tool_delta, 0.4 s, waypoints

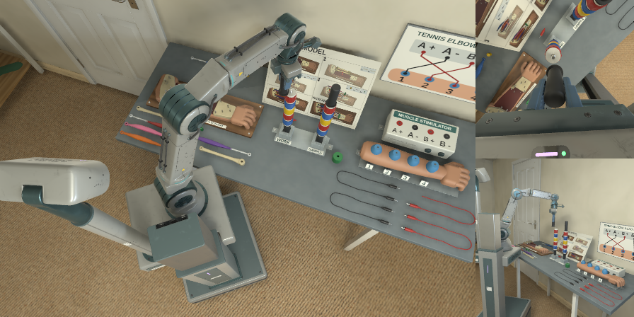R 80 924 656, -1 100 0, 39 0 -92, 28. Base. Camera 1324, -7 92 39, 100 8 0

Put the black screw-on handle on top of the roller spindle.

R513500499500501493490 B500500500
